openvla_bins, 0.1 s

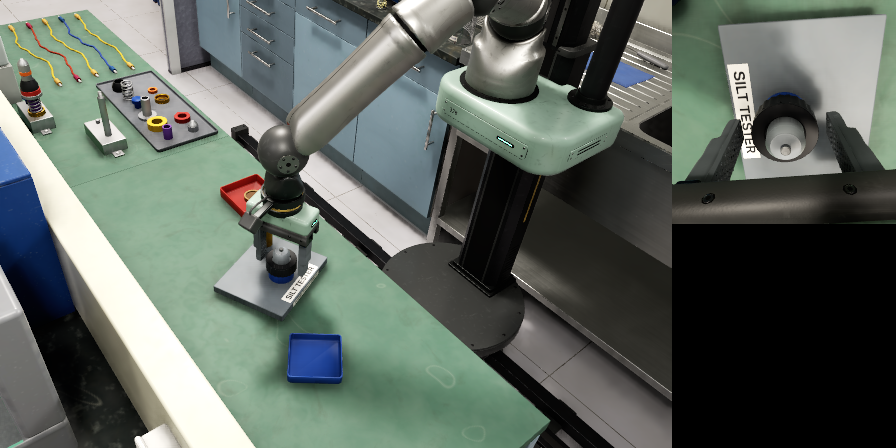R -93 62 1021, -7 76 65, -90 -32 28, 70. Camera 768, 7 -76 -65

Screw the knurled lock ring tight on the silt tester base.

129 122 123 128 128 128 163
